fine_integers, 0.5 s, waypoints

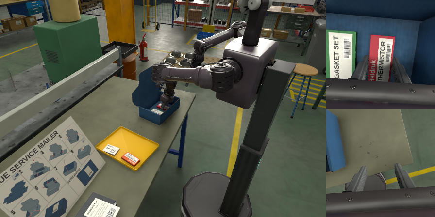R 460 -220 997, 22 2 -97, 5 -100 0, 56. L 517 -3 879, 22 1 -97, 5 -100 0, 44. Base. Camera -204 1014 1742, 48 -66 -58, -80 -60 3
46014,-21977,99714,-31113,-813,-3500,5575,51699,-310,87916,-31137,-832,-3532,4436,0,0,0

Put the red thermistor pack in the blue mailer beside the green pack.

46018,-21981,99710,-31110,-812,-3497,5575,51672,-354,87807,-31135,-825,-3519,5736,6,-4,4
